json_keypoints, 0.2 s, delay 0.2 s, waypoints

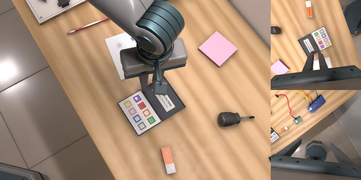R 595 95 1041, 0 0 -100, 0 -100 0, 128. L 521 539 861, 0 -1 -100, -90 -44 0, 19. Camera 540 273 1561, -7 33 -94, 97 23 1
{"right": {"points": [595.0, 95.0, 1161.1, 594.7, 168.8, 1040.9, 594.7, 20.8, 1041.2]}, "left": {"points": [520.7, 540.1, 981.3, 503.8, 530.6, 861.4, 538.3, 547.7, 861.3]}}

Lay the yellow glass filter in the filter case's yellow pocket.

{"right": {"points": [595.2, 94.7, 1161.0, 595.0, 168.6, 1040.9, 595.0, 20.6, 1041.1]}, "left": {"points": [496.0, 594.1, 980.6, 477.6, 588.5, 860.6, 514.5, 599.7, 860.6]}}
